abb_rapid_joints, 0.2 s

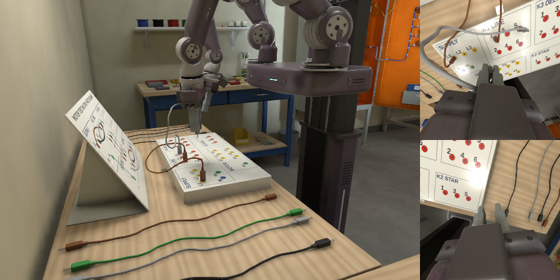R joints 30 22 38 132 -28 -27 -29, 296 -268 967, 30 8 -95, 43 -90 6, 24. L joints -13 46 2 111 15 25 -30, 422 84 987, -7 -9 -99, -49 -87 11, 12. Torso joints 832. Base. Camera 635 876 1210, -29 -90 -31, -95 32 -3
T_ROB_R: MoveAbsJ [29.8,22.0,37.8,131.7,-28.3,-27.2,-29.2], vmax, fine, tool0;
T_ROB_R: g_MoveTo 23.7;
T_ROB_L: MoveAbsJ [-12.6,45.6,1.5,111.5,14.8,24.7,-30.5], vmax, fine, tool0;
T_ROB_L: g_MoveTo 11.7;
Set_torso [831.7];
Set_base [0.0,0.0,0.0];

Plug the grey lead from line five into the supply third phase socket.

T_ROB_R: MoveAbsJ [32.2,27.2,38.7,122.4,-11.9,-15.5,-33.1], vmax, fine, tool0;
T_ROB_L: MoveAbsJ [-11.2,49.9,2.5,109.1,3.6,19.3,-21.7], vmax, fine, tool0;
T_ROB_L: g_MoveTo 0.0;
Set_base [0.0,-0.1,0.0];
